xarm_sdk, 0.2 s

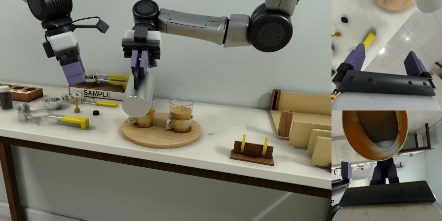R 51 100 198, -74 -13 -66, 18 -98 0, 10. L 19 254 175, 13 -23 -97, -86 -51 0, 94. Base. Camera -586 -129 331, 91 22 -34, 25 -97 4
right.set_servo_cartesian([50.7, 99.6, 198.1, -179.7, 48.5, 10.6])
right.set_gripper_position(88)
left.set_servo_cartesian([19.3, 254.4, 174.9, 179.8, -15.2, -59.4])
left.set_gripper_position(847)
base.move(0.0, 0.0, 0.0)

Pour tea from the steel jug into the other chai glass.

right.set_servo_cartesian([52.8, 100.6, 201.0, -179.7, 49.3, 10.6])
right.set_gripper_position(0)
left.set_servo_cartesian([19.2, 254.4, 175.1, 179.8, -15.2, -59.4])
